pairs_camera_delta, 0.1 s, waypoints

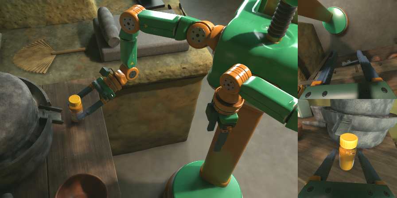R -249 38 1059, -78 60 -16, -58 -62 52, 62. L 179 105 854, -5 66 75, 14 75 -64, 56. Camera 881, 5 -66 -75

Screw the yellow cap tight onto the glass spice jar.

R: position x=+18 y=-12 z=+4 rotation rx=-0.1 ry=-0.1 rz=+0.1 | L: position x=+0 y=+0 z=+0
